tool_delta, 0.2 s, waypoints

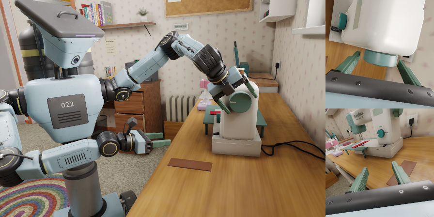R -16 359 757, 90 15 40, 41 1 -91, 60. L 261 223 736, 62 76 19, 78 -58 -22, 96. Camera 1210, -2 30 95, 100 5 0

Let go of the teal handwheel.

R500500501500499500500 L470518439500500500514
